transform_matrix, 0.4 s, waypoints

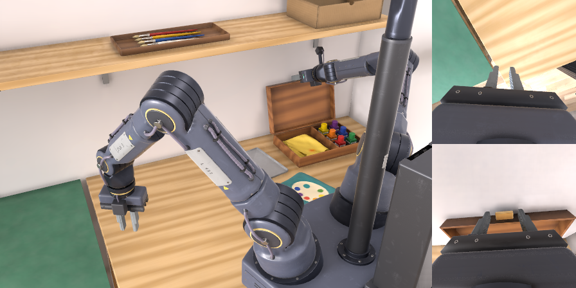R 684 -591 251, 87 -24 -43, -27 -96 0, 62. L 409 377 182, 4 -5 -100, -73 -69 0, 24. Base. Camera -443 748 962, 68 -53 -51, -63 -78 -2
right matrix: 0.411 -0.269 0.871 0.684 -0.116 -0.963 -0.243 -0.591 0.904 -0.001 -0.427 0.251; gripper: 0.062
left matrix: 0.685 -0.727 0.044 0.409 -0.725 -0.686 -0.051 0.377 0.067 0.003 -0.998 0.182; gripper: 0.024
base: 0.000 0.000 0.000

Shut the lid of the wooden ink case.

right matrix: 0.409 -0.270 0.872 0.691 -0.115 -0.963 -0.244 -0.593 0.905 0.000 -0.425 0.248
left matrix: 0.685 -0.727 0.044 0.409 -0.725 -0.687 -0.053 0.377 0.069 0.004 -0.998 0.181
